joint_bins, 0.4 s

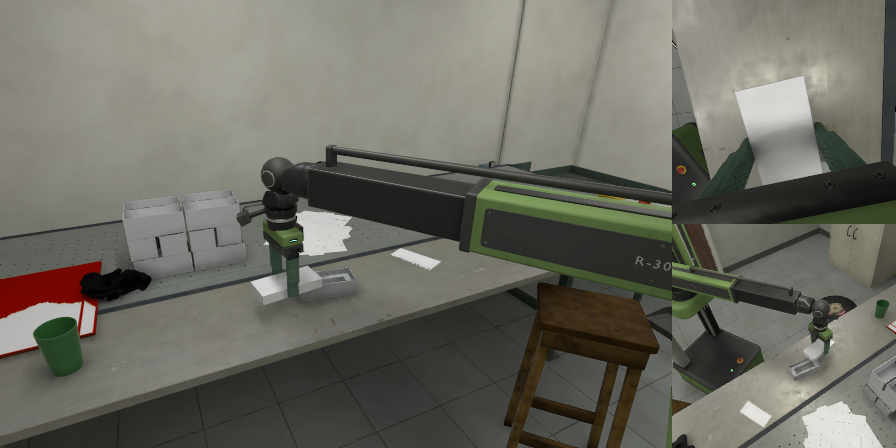R joints -7 274 0 -90 -65, 838 91 69, 0 0 -100, 95 -32 0, 73. Torso joints 525. Camera 229 643 560, 59 -71 -39, -77 -64 0

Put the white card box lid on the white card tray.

147 114 127 128 147 166 128
